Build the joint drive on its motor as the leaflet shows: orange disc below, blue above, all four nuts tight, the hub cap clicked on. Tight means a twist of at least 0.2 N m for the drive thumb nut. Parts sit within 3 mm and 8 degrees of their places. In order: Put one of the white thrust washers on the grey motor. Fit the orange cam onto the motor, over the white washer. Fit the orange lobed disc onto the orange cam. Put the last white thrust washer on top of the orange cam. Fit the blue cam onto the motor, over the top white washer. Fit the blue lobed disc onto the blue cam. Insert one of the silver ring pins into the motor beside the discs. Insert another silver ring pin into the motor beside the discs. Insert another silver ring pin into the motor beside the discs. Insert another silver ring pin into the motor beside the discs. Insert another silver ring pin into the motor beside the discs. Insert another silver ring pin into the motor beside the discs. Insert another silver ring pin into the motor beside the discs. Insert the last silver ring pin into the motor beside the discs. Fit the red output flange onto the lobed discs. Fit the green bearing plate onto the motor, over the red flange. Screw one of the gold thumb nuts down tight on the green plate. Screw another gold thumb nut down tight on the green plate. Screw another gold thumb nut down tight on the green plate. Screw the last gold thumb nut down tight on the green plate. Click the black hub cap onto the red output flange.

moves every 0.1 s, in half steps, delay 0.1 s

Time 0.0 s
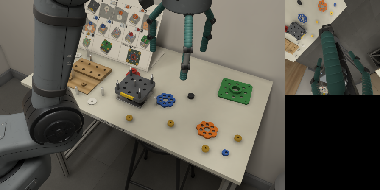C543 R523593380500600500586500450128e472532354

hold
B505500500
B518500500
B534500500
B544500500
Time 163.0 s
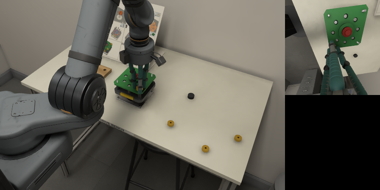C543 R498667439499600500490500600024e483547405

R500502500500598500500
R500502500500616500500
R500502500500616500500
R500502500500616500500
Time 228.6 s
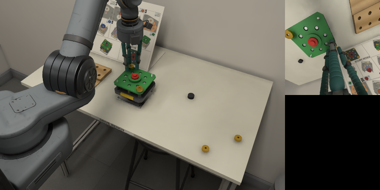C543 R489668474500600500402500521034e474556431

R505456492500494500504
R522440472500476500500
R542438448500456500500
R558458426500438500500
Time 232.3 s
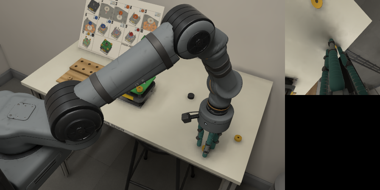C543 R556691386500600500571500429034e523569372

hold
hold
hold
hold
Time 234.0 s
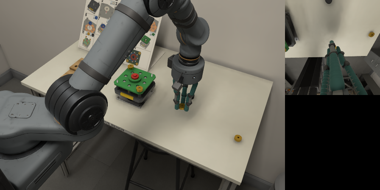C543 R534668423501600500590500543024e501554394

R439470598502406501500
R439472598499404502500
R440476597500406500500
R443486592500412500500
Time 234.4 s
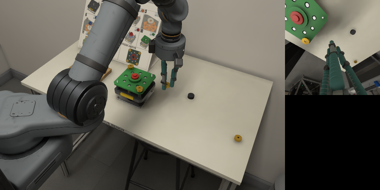C543 R519661447500600499532501595024e493554407

R449496581502422501500
R467510557502446501500e485524535
R483520532502468501500
R493516512
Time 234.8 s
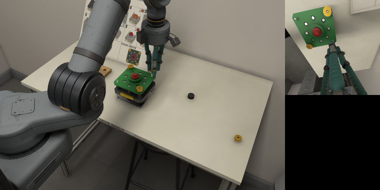C543 R512663460500600499489501599024e489559416

hold
R500500500500500500500
hold
hold
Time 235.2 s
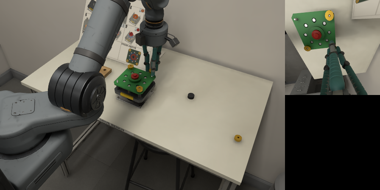C543 R511664461500600500488500599024e489559416

R500502500501500498500
R498504499
R499506497
R501508498
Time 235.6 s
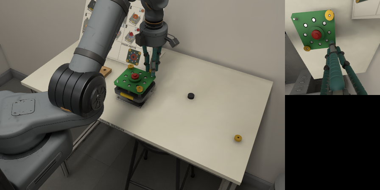C543 R511664461500600500488500599024e489559416

R502510501
R500510500
R500508500
R500506500
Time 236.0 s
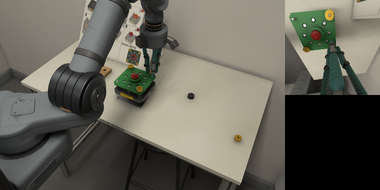C543 R511666461500600500488500599024e489560416

hold
hold
R503500499500548500500
R503500499500598500500
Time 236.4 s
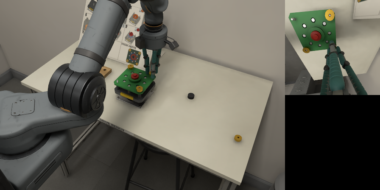C543 R511667461500600500501500600024e489560417

R503500499500616500500
R503500499500616500500
R503500499500616500500
R503500499500616500500e501502498
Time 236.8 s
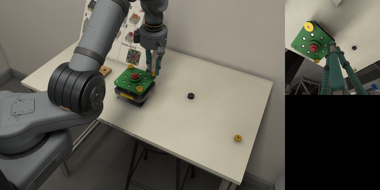C543 R511667461500600500570500571024e489559417

R503500499500616500500
R503500499501616498500
R503500499501616498500
R503500499500616500500
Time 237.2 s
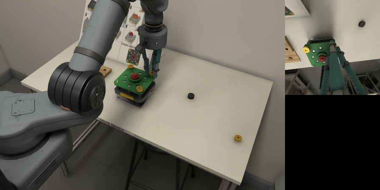C543 R511667461500600500598499482024e489559418

R503500499500616500500
R503500499501616498500
R503500499501616498500e499498497
R503500499501616498500
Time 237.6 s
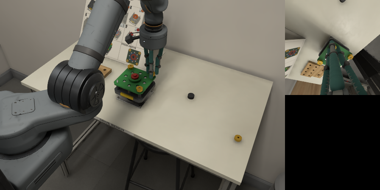C543 R511667461500600499549499413024e489559418

R503500499501616498500
R503500499501616498500
R503500499501616498500
R503500499501616498500
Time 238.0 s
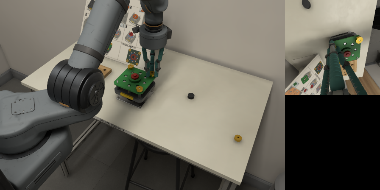C543 R511667461500600499465500406024e489558419

R503500499501616498500e499500497
R503500499501616498500
R503500499501616498500
R503500499500616500500
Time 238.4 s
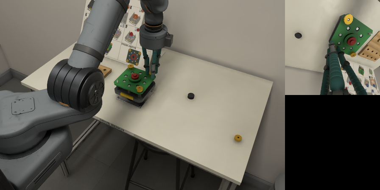C543 R511667461500600500406500467024e488558419

R503500499500616500500
R503500499501608498500
R503500499501568498500
R503500499500524500500
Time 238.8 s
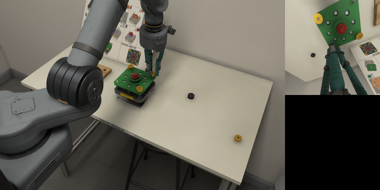C543 R511667461500600500406500535024e488557420

hold
hold
R503500499498500499510
R503500499498500499507
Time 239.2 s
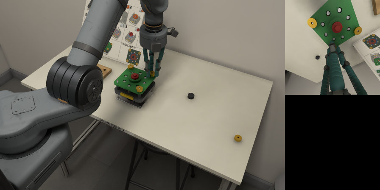C543 R511667461500600500408500539024e488557420

hold
hold
R497500501500490500500
R497500501500450500500
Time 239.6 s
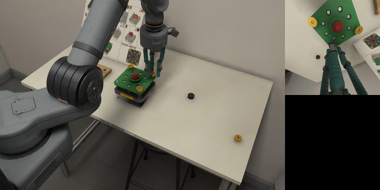C543 R511667461500600499407501537031e488557420

R498500499500408500500
R500500500500388500500
R500500500500384500500
R500500500499384502500e504508493
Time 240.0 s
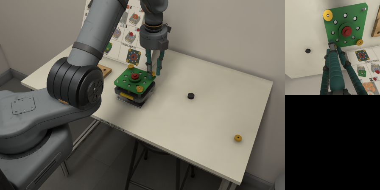C543 R511667461501600500407501462031e488557419

R500500500499384502500
R500500500500384500500
R500500500500384500500
R499500502500384500500
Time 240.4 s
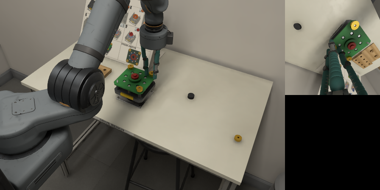C543 R511667461501600500459500409031e488558419

R499500502500384500500
R500500500500384500500
R501500498499384502500
R500500500499384502500
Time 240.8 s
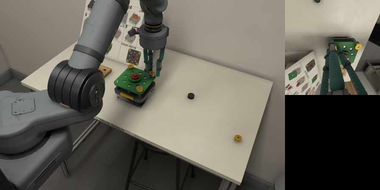C543 R511667461501600500544500410031e489559418

R502500501500386500500
R500500500498384499500e500508493
R500500500498384499500
R500502500500384500500
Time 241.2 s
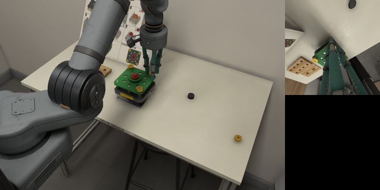C543 R511667461501600500599499486031e489560417

R500502500499384502500
R500500500497384501500
R500500500500384500500
R500500500500384500500
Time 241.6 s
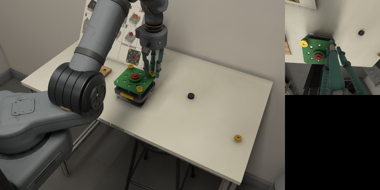C543 R511667461500600499581500559031e489560417

R501500498500384500500
R500500500498384499500
R500500500498392499487
R499500502500432500500
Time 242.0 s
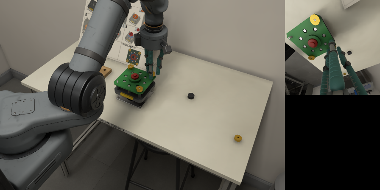C543 R511667461501600500498500600031e489560417

R500500500500476500500
hold
hold
hold
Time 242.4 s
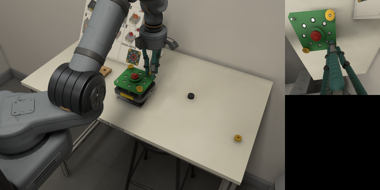C543 R511667461501600500487500599024e489560417

R503500499500508500500
R503500499500550500500
R503500499500592500500e501502498
R503500499500612500500
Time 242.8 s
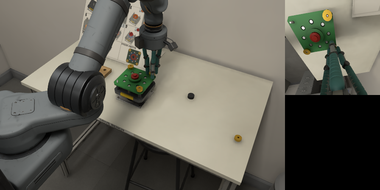C543 R511667461500600500523500597024e489560417

R503500499500616500500
R503500499500618500500
R503500499501618498500
R503500499501616498500
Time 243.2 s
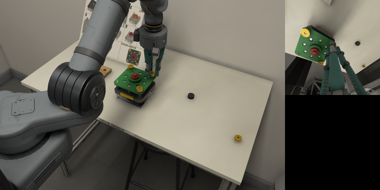C543 R511667461500600499584500555024e489560418

R503500499500616500500e502504497
R503500499500618500500
R503500499501616498500
R503500499501616498500
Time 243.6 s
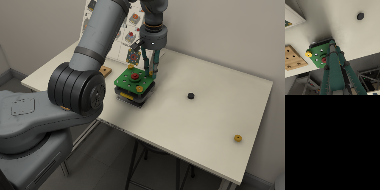C543 R511667461500600499592500461024e489560418

R503500499501616498500
R503500499501616498500
R503500499501616498500
R503500499501616498500
